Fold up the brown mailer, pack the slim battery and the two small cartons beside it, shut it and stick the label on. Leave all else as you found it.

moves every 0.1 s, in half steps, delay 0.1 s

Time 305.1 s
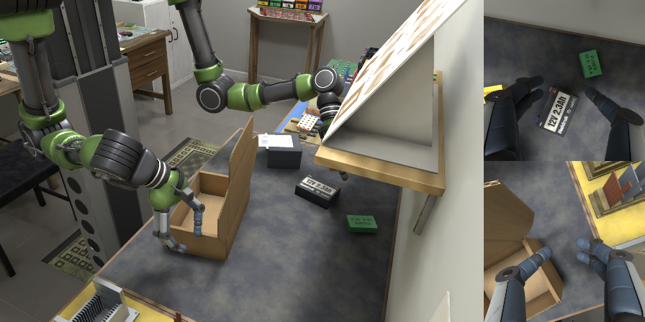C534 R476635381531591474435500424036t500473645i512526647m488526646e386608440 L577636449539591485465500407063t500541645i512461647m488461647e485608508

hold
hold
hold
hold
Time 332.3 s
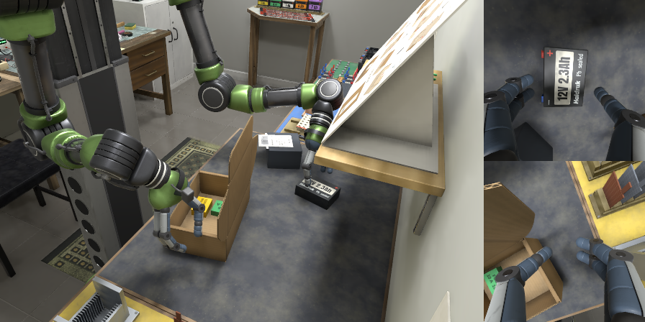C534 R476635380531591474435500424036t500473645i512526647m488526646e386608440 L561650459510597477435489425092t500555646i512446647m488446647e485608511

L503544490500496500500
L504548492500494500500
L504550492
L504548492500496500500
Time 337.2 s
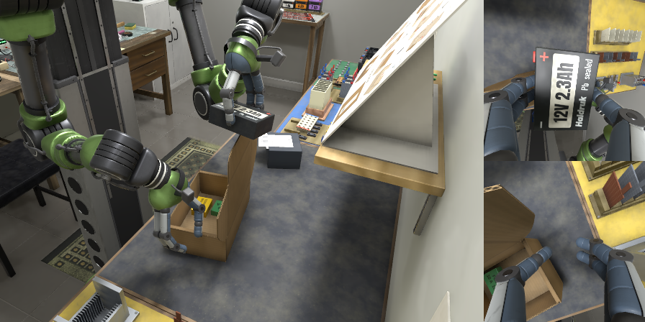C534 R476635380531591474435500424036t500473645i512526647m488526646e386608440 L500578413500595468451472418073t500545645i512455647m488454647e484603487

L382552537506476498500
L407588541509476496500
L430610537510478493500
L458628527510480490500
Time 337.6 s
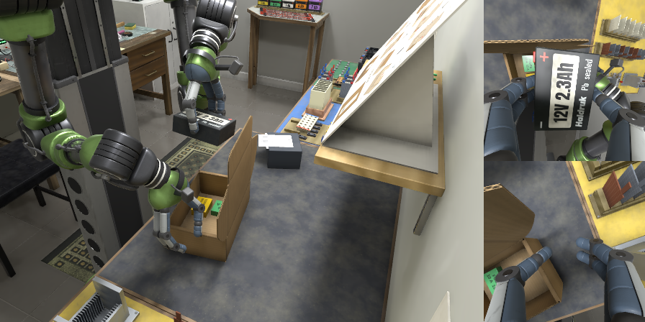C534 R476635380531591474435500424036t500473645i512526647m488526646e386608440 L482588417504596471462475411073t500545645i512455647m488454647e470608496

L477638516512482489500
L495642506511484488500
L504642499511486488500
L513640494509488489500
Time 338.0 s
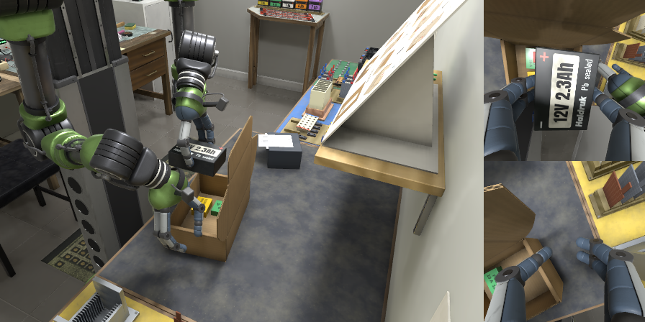C534 R476635380531591474435500424036t500473645i512526647m488526646e386608440 L479610419512597479470483406073t500545645i512455647m488454647e461611516

L518638487508490490500
L521638485
L522634487502496496500
L519618489
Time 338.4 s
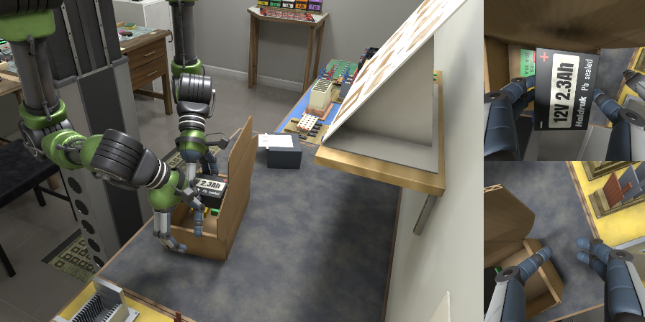C534 R476635380531591474435500424036t500473645i512526647m488526646e386608440 L482634417518597484474489404073t500545645i512455647m488454647e460611524

L514598492
L508576497
L503562500
L500556503
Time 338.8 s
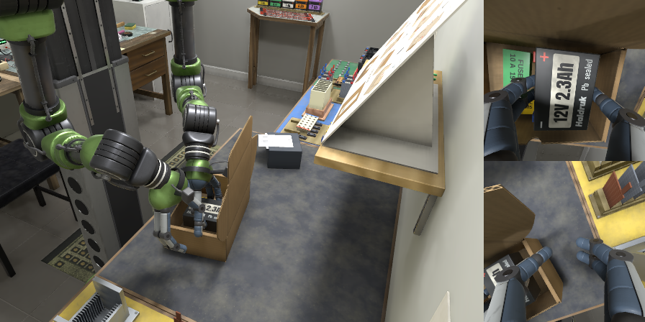C534 R476635380531591474435500424036t500473645i512526647m488526646e386608440 L484651415519597485475490404073t500545645i512455647m488454647e459611527

L500552503
L500540503
L500526503
L498514504
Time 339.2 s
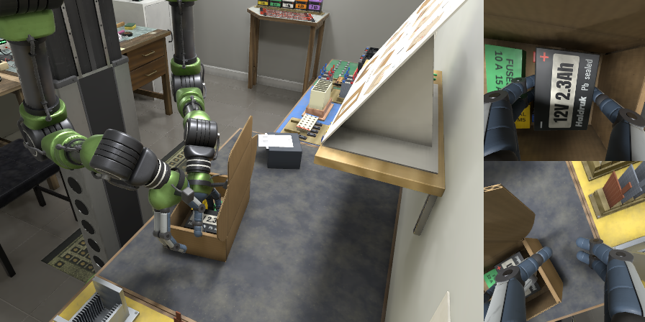C534 R476635380531591474435500424036t500473645i512526647m488526646e386608440 L484659415519597484475489404073t500545645i512455647m488454647e459611528

L498510504
hold
hold
hold
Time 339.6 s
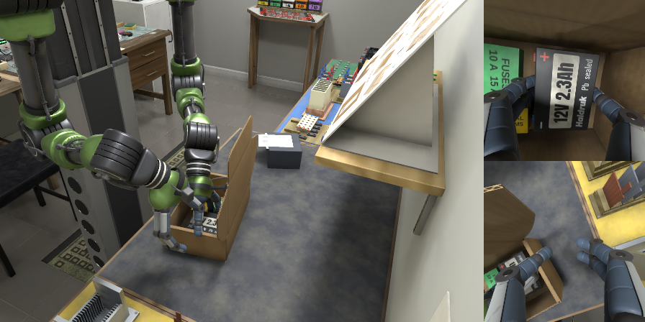C534 R476635380531591474435500424036t500473645i512526647m488526646e386608440 L484661415519597484475490404073t500545645i512455647m488454646e459611528

L499502506
L501510504t500480498i500517499m500517499
Lt500493500i500506500m500506500
Lt500501500i500499500m500499500
L501510504500500500500t500502500i500498500m500498500
Lt500503500i500497500m500497500
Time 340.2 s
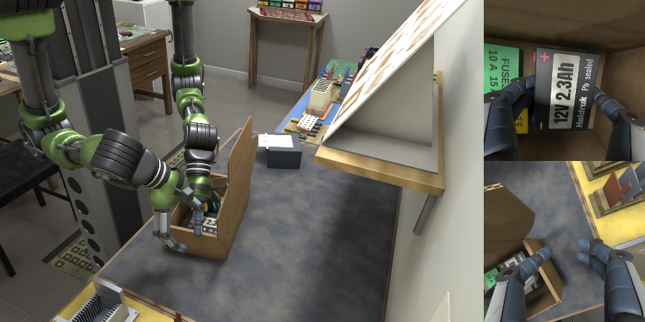C534 R476635381531591474435500424036t500473645i512526647m488526646e386608440 L484661415519597484475489404076t500546645i512454646m488453646e459611527

Lt500503500i500496500m500496500
Li500497500
L499508506i500499500m500495501
Lm500495501
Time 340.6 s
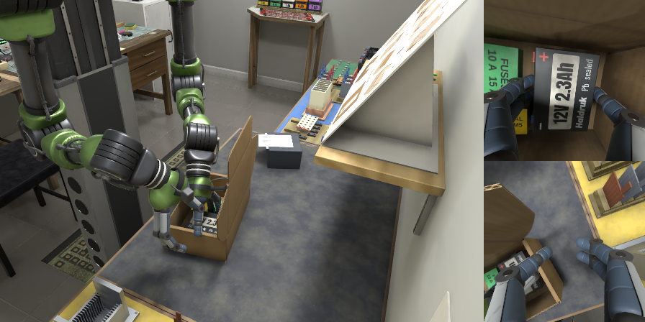C534 R476635380531591474435500424036t500473645i512526647m488526646e386608440 L484662415519597485475490404082t500550645i512450646m488452646e459611527

Lm500494501
hold
L499506506m500494501
Lm500493500
L500506507m500493500
L500502507
L500486507m500494500
L500468507
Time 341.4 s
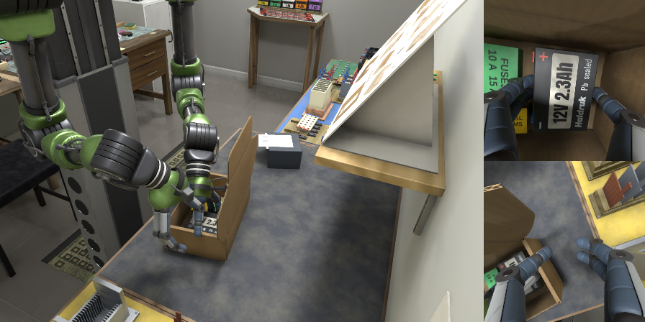C534 R476635380531591474435500424036t500473645i512526647m488526646e386608440 L484661415519597485475490404084t500550645i512450646m488447647e459611527

L501452504t500501500m500502500
L502444506t500495500i500504500
L504442519500502497500t500487500i500512500m500511500
L508442539501504494500i500512500m500512500
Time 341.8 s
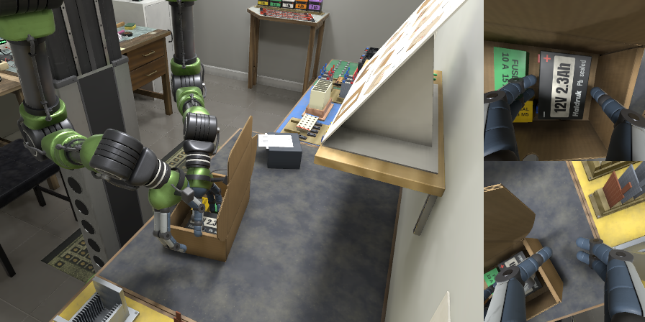C534 R476635380531591474435500424036t500473645i512526647m488526646e386608440 L484654415519597484475490404081t500548645i512452646m488447647e459611527

L514444568501506492500t500489500i500512500m500511500
L523448592502508486500t500495500i500505500m500512500
L532452607503508483500t500497500i500505500m500511500
L539458614503508480500t500496500m500502500
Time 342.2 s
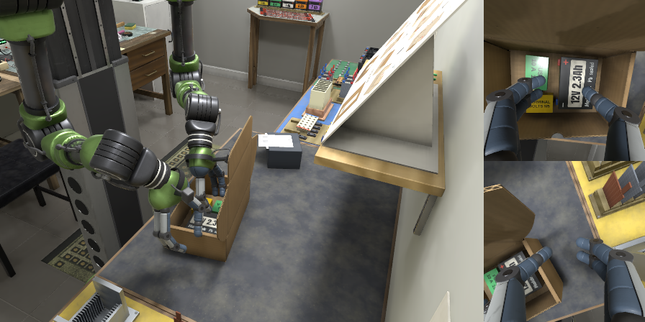C534 R476635380531591474435500424036t500473645i512526647m488526646e386608440 L487645426524596484471492405056t500536645i512464647m488461647e457610534

L546466617503508480500t500487498i500510499m500506499
L549474617503508480500t500497500i500502500m500503500
L553482617503506483500t500503500m500503500
L556486617503504483500
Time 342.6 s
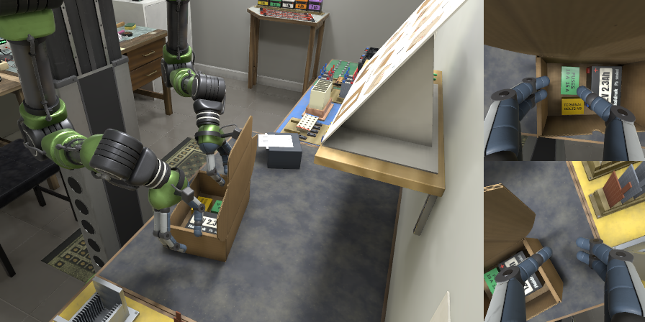C534 R476635380531591474435500424036t500473645i512526647m488526646e386608440 L494639444533593484466496406043t500528645i512470646m488467646e448606547

L559490618
L557492616503500490500i500499500
L551492604
L540490584
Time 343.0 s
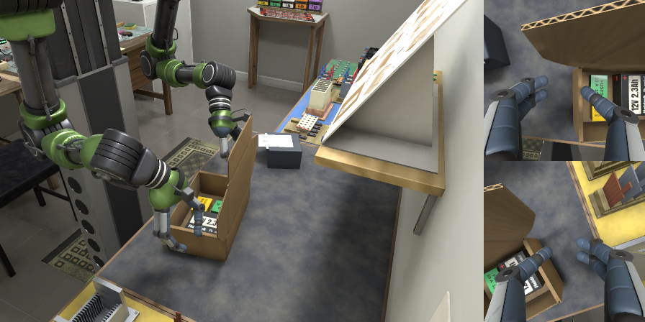C534 R476635381531591474435500424036t500473645i512526647m488526646e386608440 L503637462538591485465499406050t500534645i512468646m488467647e432600551

L528492556
hold
hold
hold
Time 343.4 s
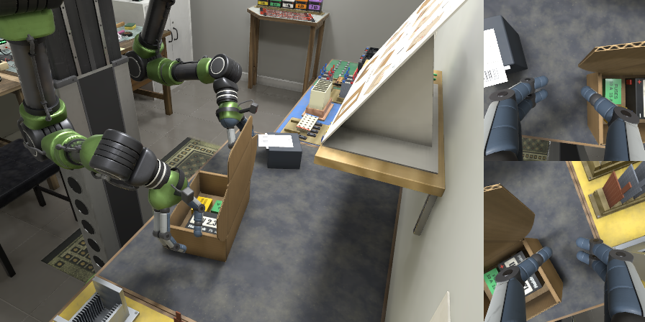C534 R476635380531591474435500424036t500473645i512526647m488526646e386608439 L507635470539591485465500406050t500534645i512467646m488467647e421598544

hold
hold
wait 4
B498498501
B491491505
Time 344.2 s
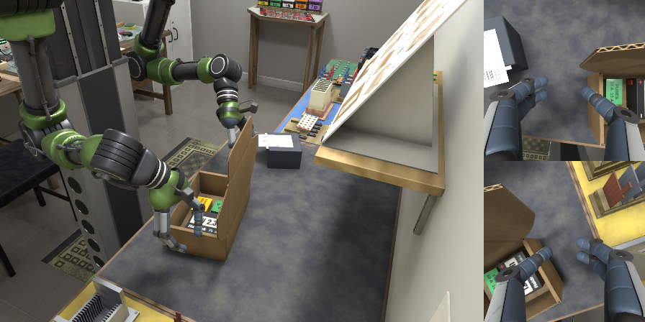C534 R476635380531591474435500424036t500473645i512526647m488526646e386608440 L507635470539591486465500406050t500534645i512467646m488467647e421598544

L500502507 B480482511
L496502505499500498500 B470472516
B463465519
B459460521
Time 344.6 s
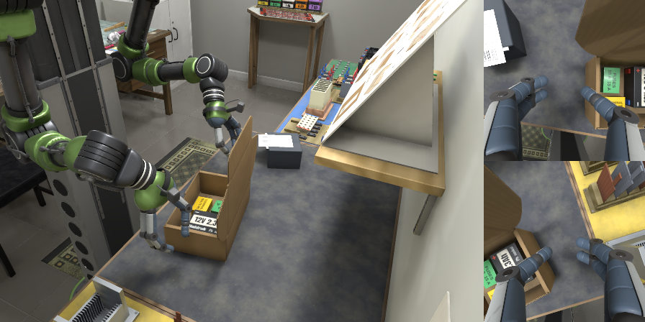C534 R467635380532591475438500421036t500473645i512526647m488526646e377608436 L495635470540591487468500405050t500534645i512467646m488467647e409598542

L507504507 B457458523
B457457524
B460460523
B464465520
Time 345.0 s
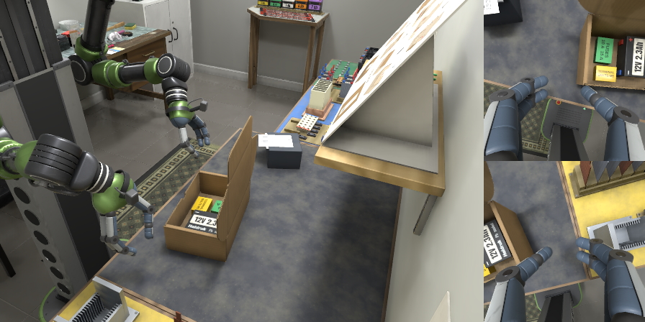C534 R448635377534591477444500417036t500473645i512526647m488526646e356608427 L470635470541590489475500403050t500534645i512467646m488467647e380599534

R503502505 L504504509 B471472516
B479480511
B489490506
hold
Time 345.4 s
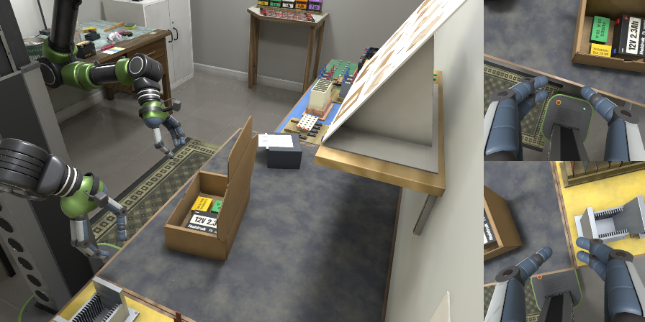C534 R436635375535591479448500415036t500473645i512526647m488526646e341608419 L454634468542590491479500402050t500534645i512467646m488467647e359599527

L511508509
hold
L502504506501500502500
hold
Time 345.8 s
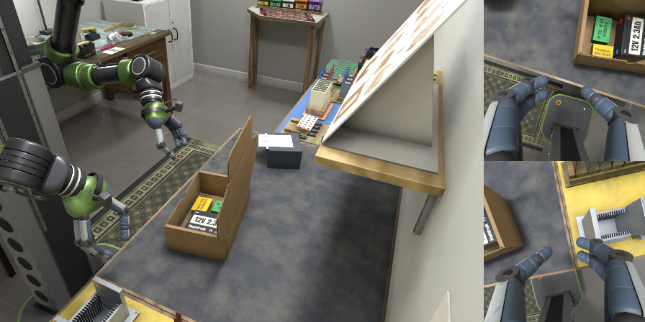C534 R438635376535591479448500415036t500473645i512526647m488526646e340608419 L456635469541591491480500402050t500534645i512467646m488467647e358599526

hold
hold
hold
hold
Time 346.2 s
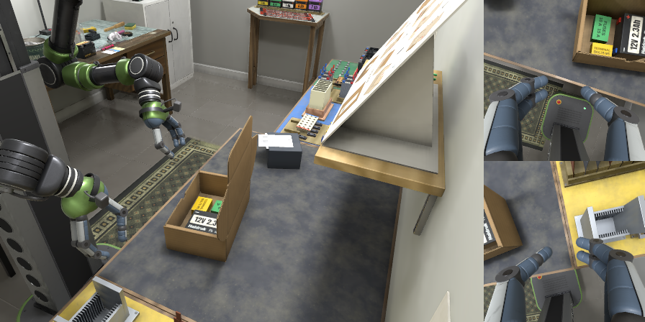C534 R437635375535591479448500415036t500473645i512526647m488526646e340608419 L455635468541591491480500402050t500534645i512467646m488467647e359599527

hold
hold
R500500503
R501496504 L502498506
R501484504e510484508 L502486506e514486524
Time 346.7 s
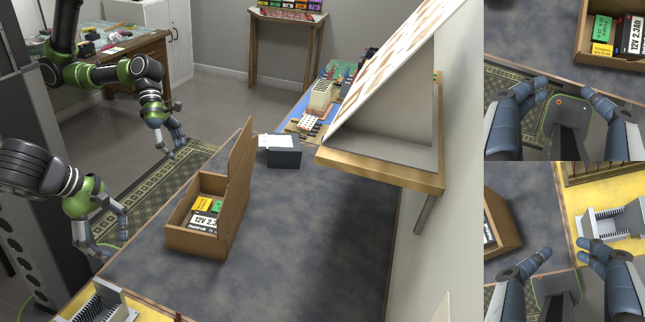C534 R437635375535591479448500415036t500473645i512526647m488526646e340608419 L455635469541591491480500402050t500534645i512467646m488467647e359599526

R501468504e510466508 L503470508e514468524
R502450503e510452508 L503452508e514452524
R501436504e513446505 L503438508e516446523
R501434504e513444505 L502436506e517446525
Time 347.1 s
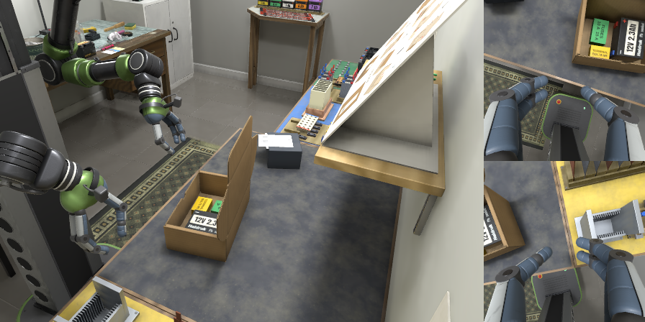C534 R437631375535591479448500415036t500473645i512526647m488526646e340604419 L455631469541591491480500402050t500534645i512467646m488467647e359595526

R501438504e512444506 L502440506e516444526
R502444503e510444508 L502446506e516444526
R502444503e512444506 L503446508e516444526
R502444503e512444506 L503444508e516444526
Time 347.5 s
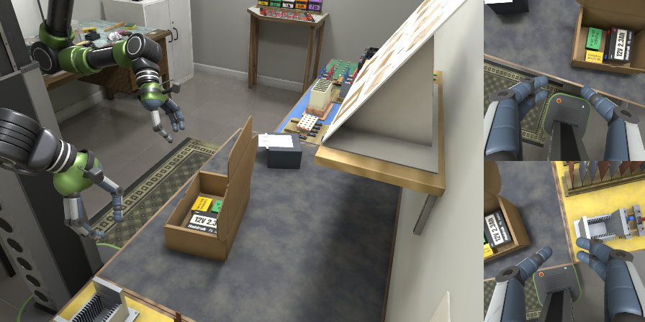C534 R437620375535591479448500415036t500473645i512526647m488526646e340595419 L455620468541591491480500402050t500534645i512467646m488467647e359586526

R502446503e510444508 L501448509e514444527
R502456503e507444510 L503458508e512444528
R501472504e507458510 L503474508e512458528
R501488504
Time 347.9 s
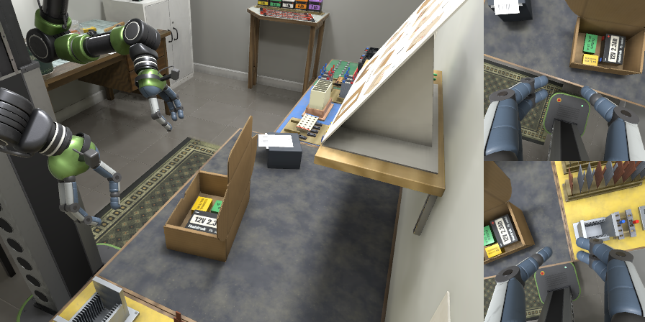C534 R438611375535591479448500415036t500473645i512526647m488526646e340586419 L455611469541591491480500402050t500534645i512467646m488467647e359576526

hold
hold
hold
R524502496501494494500t500493500i500507500m500507500 L528510512
R545504488499486488500 L558518516
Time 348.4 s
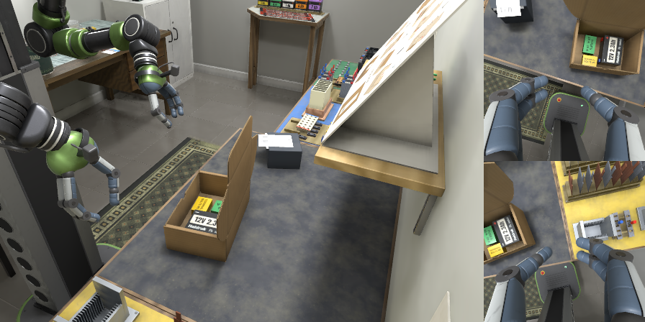C534 R437610375535591479448500415036t500473645i512526647m488526646e340582419 L455610469541591491480500402050t500534645i512467646m488467647e358573526

R567508480501476480500 L593528520
R577514477500468476500 L614534523499502498500
R580516478500464473500 L611534525494510492500
R577518480501462470500 L598530524488522484500
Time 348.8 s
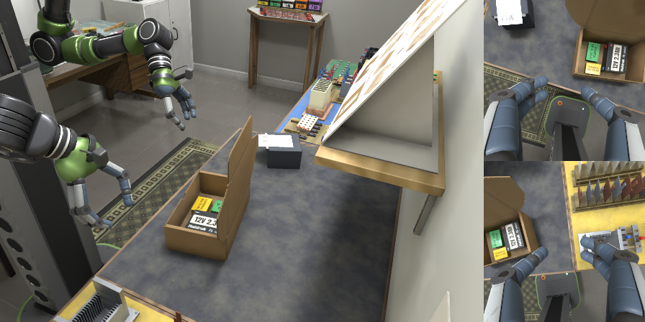C534 R446611373545588483457504410049t500466645i512532647m488532646e346584416 L466613470541591491479500402050t500534645i512467646m488467647e367578518

R572520484500462468500 L581526524484530477500
R567520487500460468500 L571522524480534472500
R562522491498460470500 L568522523479536471500
R562522491498462470500 L569522522481536469500
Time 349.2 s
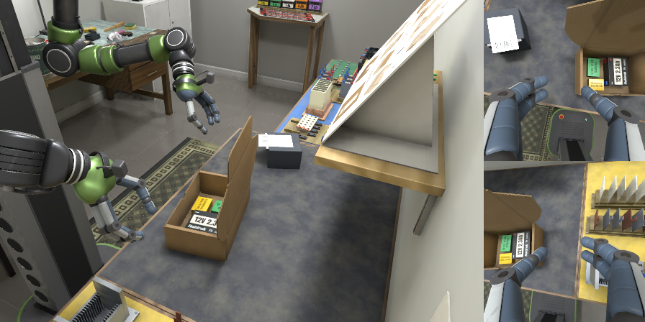C534 R458614370561579495479510403050t500466645i512533647m488533646e355586411 L481617473548585478466495406050t500534645i512467646m488467647e376582510

R561524493498462470500 L571524521481538469500
R561524493498462470500 L571524521482538471500
R558524496498462470500 L570524519480538472500
R557524497498462470500 L570522517480536472500
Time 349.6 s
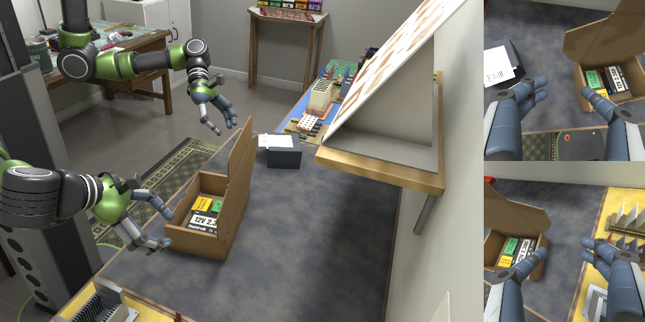C534 R469617368573568509502511401050t500466645i512533647m488533646e363586404 L493620475555573459446493416050t500534645i512467646m488467647e388585507

R556524500498462470500 L569522508479536471500
R554524501497460468500 L569520500479536471500
R555526505497460468500 L566518486479536471500
R555526508496462471500 L563516475482536471500
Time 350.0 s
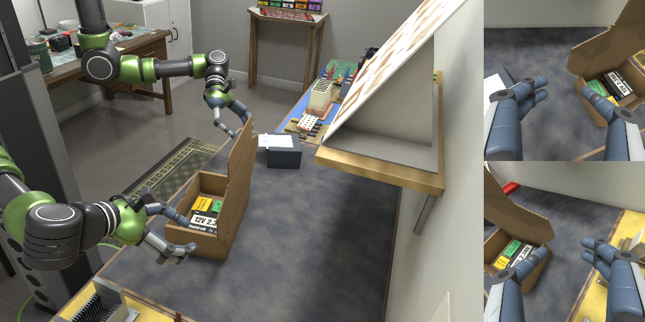C534 R478621368580555525525508403050t500466645i512533647m488533646e373584396 L504623476555558440429494430050t500534645i512467646m488467647e403586509

R551524520498470477500 L554514469486530476500
R546520527497478482500 L544510469488522484500
R530512525 L528506478493514490500
hold
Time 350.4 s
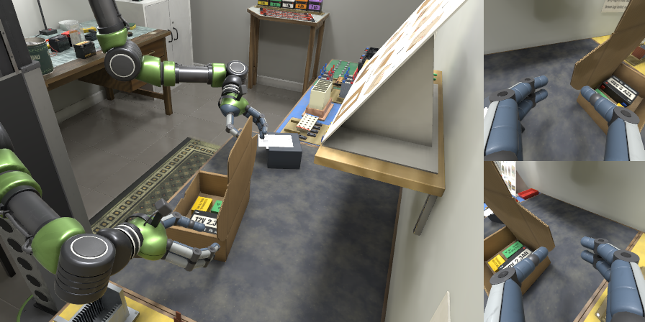C534 R487625370581543539542502409050t500466645i512533647m488533646e384581388 L513625471550545426417499444050t500534645i512467646m488467647e418585511

R504502509
hold
hold
hold
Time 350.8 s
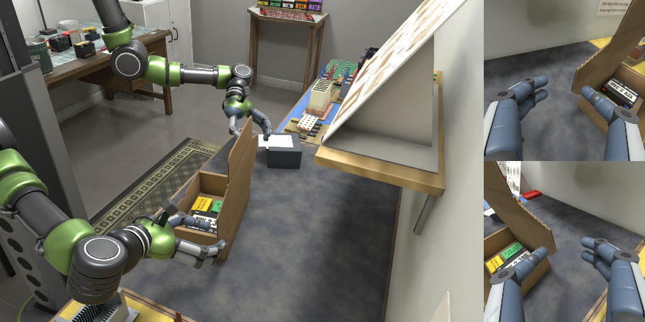C534 R489625371581542541545500411050t500466645i512533647m488533646e386581387 L515625469549543424416500446050t500534645i512467646m488467647e421584512

hold
hold
L501504502
hold
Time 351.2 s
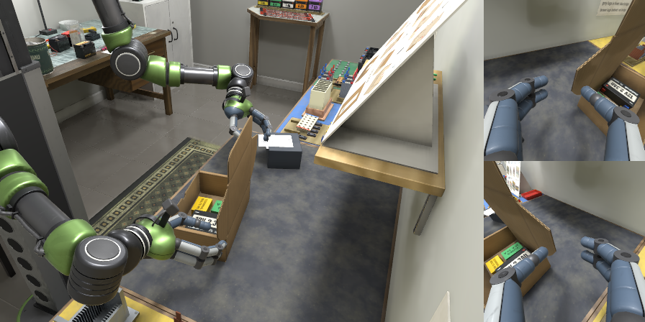C534 R489625371581542541545500411050t500466645i512533647m488533646e386581387 L515625469549543424416500446050t500534645i512467646m488467647e421584512

R498500504
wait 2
R507500524 L495502482
R512500545500498500500 L491502460
R518500563 L486502442
R520500567t500504500i500496500m500496500 L485504440t500496500i500504500m500504500
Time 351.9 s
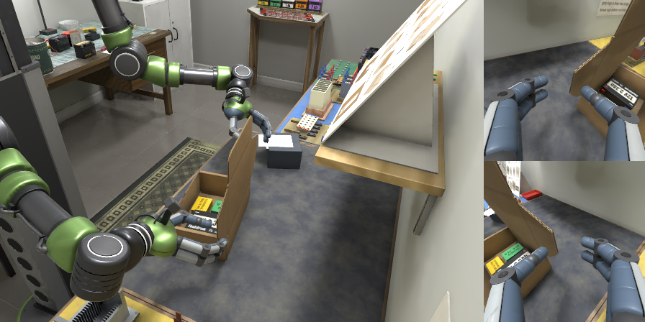C534 R490625374581542541545500411050t500466645i512533647m488533646e386581388 L515625466549543424416500446050t500534645i512467646m488467647e420584511

R514500551t500505500i500495500 L487502458i500505500m500505500
Rt500505500i500495500m500495500 L491502477t500496500m500505500
R500500514t500505500i500495500m500495500 Lt500496500i500505500m500505500
R496500508t500505500i500495500m500496500 L496504501t500496500i500505500m500505500
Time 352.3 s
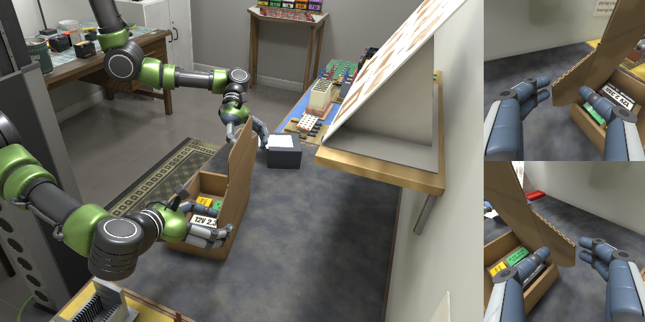C534 R492625382581542541545500411042t500470645i512529647m488529646e385582391 L513625458549543424416500446043t500531645i512471646m488471647e417585509

Rt500505500i500495500m500496500 Lt500496500i500505500m500505500
R493500505t500505500i500495500m500496500 L495502503t500496500i500505500m500505500
Rt500505500i500495500m500496500 Lt500496500i500505500m500505500
R495502503t500505500i500495500m500496500 L495502503t500496500i500505500m500505500
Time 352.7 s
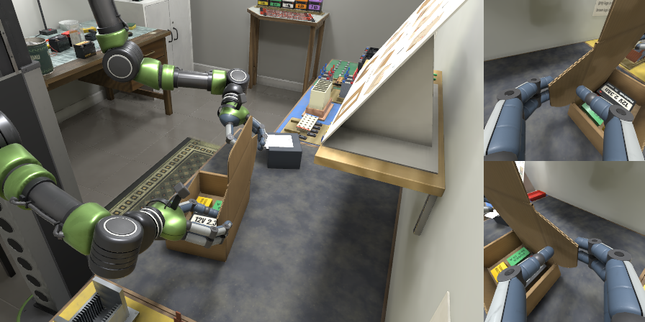C534 R492625383581542541545500411031t500476645i512523647m488524646e384582392 L512625458549543424416500446032t500526645i512477646m488477647e417585509

R495502503t500505500i500495500m500496500 L496502505t500496500i500505500m500505500
R495502503t500505500i500495500m500496500 L496502505t500496500i500505500m500505500
R493500505t500505500i500495500m500496500 L496502505t500496500i500505500m500505500
Rt500505500i500495500m500496500 L495502503t500496500i500505500m500506500
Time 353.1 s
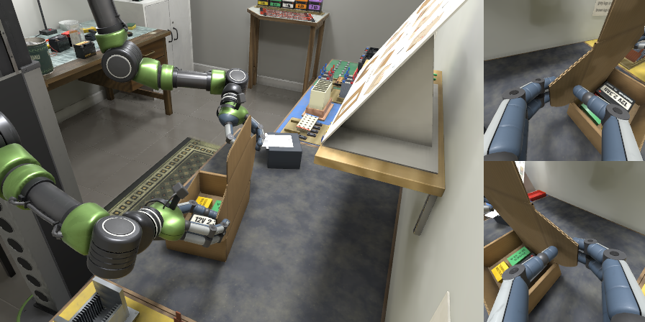C534 R491625383581542541545500411020t500482645i512518647m488520646e384582392 L511625458549543424416500446022t500521645i512482646m488482647e416585509

R496500505t500505500i500495500m500495500 Lt500496500i500505500m500506499
Rt500505500i500495500m500495500 Lt500496500i500505500m500501499
Rt500501500i500495500m500501500 Lt500496500i500505500
Rt500499500i500495500m500501500 Lt500496500i500505500m500499500
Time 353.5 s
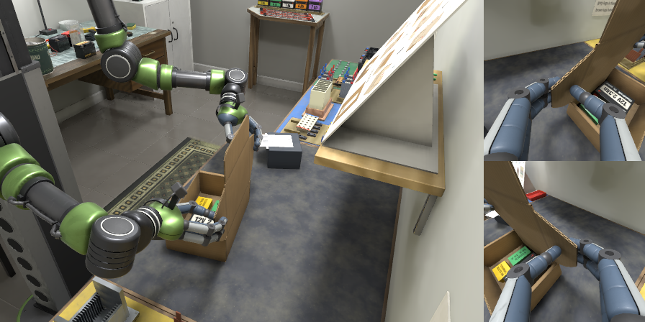C534 R491625383581542541545500411011t500487646i512512647m488518647e383582392 L511625458549543424416500446013t500516645i512488647m488486647e415585509

Ri500495500 Lt500496500i500505500
Rt500501500i500497500m500498500 Lt500501500i500505500
R493502507500504500500t500507497i500497498m500494498 L492502503499494498500t500498499i500502499m500503499
R483502514500512500500t500511496i500494497m500491497 L481502504499488498500t500493497i500504497m500508497
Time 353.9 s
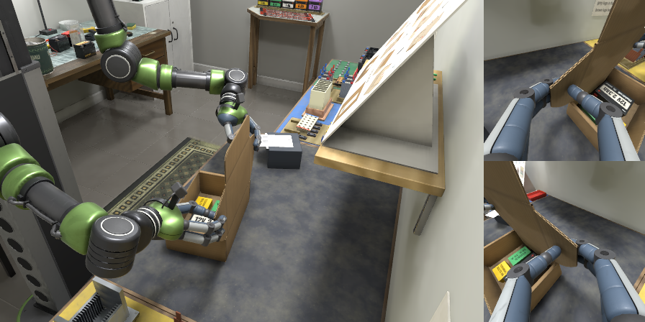C534 R491625383581542541545500411010t500486646i512507647m488519647e383582392 L511625458549543424416500446008t500514645i512493647m488484647e415585509

R472502522500520497500t500513494i500492495m500489496 L467504501497480500500t500488495i500507496m500511496
R465500530500524497500i500492496 L459504497496478498500
R465500534500524497500i500491496 L454504493496476498500i500507497
R467502540502524496500t500509496 L455504488498476497500m500510497
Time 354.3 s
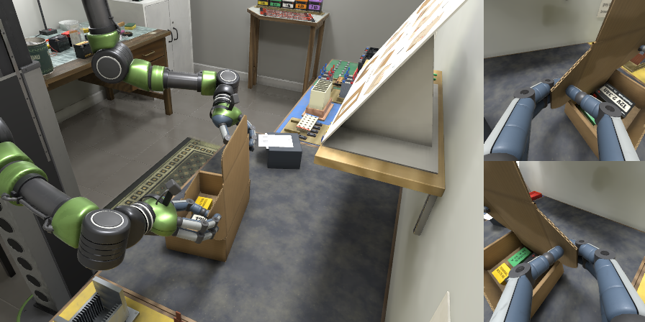C534 R488626385584541534538500407003t500491644i512506645m488516646e376584397 L507626458555542428421500439002t500510644i512495645m488486646e407586509

R472502544501524494500t500507497m500491497 L456506482498474497500i500508497
R475504547501526494500i500490496 L457506477498474497500t500494498i500509496m500509497
R479506549499526496500m500495499 L457508474496474498500i500510496m500506498
R482508552500524497500i500489495m500497499 L460510472496476498500m500504499
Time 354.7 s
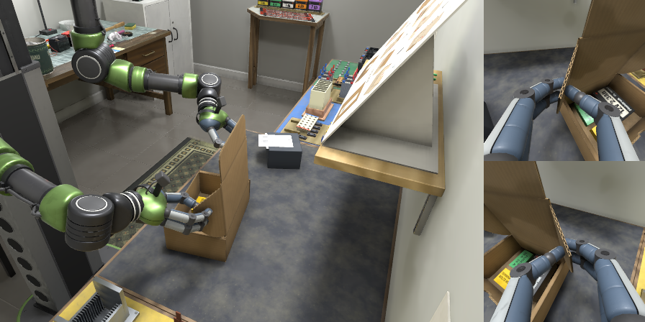C534 R483626390589540523525500403000t500493643i512507646m488511645e365586404 L501626456566540436430500429000t500508643i512494646m488491645e394585509

R487510551500524497500t500507497i500488495m500499500 L464512469496476498500t500493497m500502500
R492512552500524497500 L467514467498476497500i500511495
R488518545500522490500t500507497i500490496m500497499 L467520474494480492500t500492496i500510496m500500499
R481526535501516480500 L466528487490484485500t500492496m500503498
